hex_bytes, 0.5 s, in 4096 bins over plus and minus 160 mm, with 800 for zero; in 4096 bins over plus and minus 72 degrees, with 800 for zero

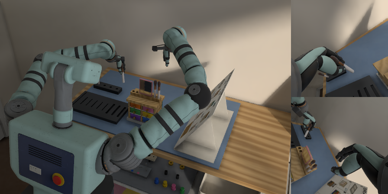R 107 647 1196, -1 100 9, -1 -9 100, 26, tips 13 20 104, 20 59 105, 5 59 105. L -110 795 1353, 17 99 -2, -24 2 -97, 0, tips 12 -33 104, 20 -50 106, 5 -40 104. Base. Camera 1799, 1 58 82, 100 -2 0

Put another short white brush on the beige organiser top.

7F47FC802800800800AC3800800800800800800800800800BF6B5080181D87C774FFF80F8007FE7FD8117FC80B7EF804800800800
